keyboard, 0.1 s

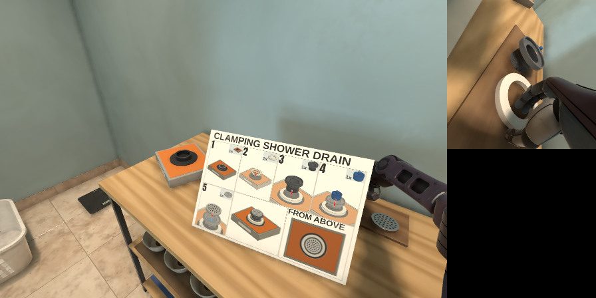R 406 490 533, 17 98 13, -60 -1 80, 32, tips 13 17 104, 20 62 105, 5 62 105, -8 34 56, -18 32 50. Base. Head -24 30. Camera 523, 0 50 87, 100 0 0

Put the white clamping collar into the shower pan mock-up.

> f1
